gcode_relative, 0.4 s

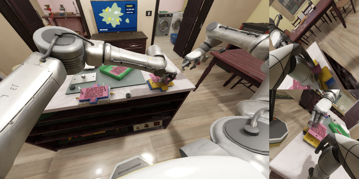R 544 -579 89, 0 0 -100, 11 99 0, 28, tips 15 20 122, 17 82 124, 7 47 80, -11 43 71. L 491 -369 72, 15 -6 -99, 12 99 -4, 10, tips 17 -32 122, 18 -69 124, 7 -48 71, -11 -46 63. Base. Head -19 46. Camera 132 -31 466, 66 -22 -72, -32 -95 0

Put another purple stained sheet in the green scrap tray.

T1 G91 G1 X0.0 Y0.0 Z0.0 A0.0 B0.0 C0.0 S28.3
T2 G91 G1 X22.9 Y18.3 Z42.8 A0.0 B0.0 C3.6 S0.0
T2 M100 (thumb) 1.0 -3.1 -1.5
T2 M100 (index) 1.2 2.9 -1.9
T2 M100 (middle) 0.0 -1.0 -1.8
T2 M100 (ring) -0.5 -0.6 -2.0
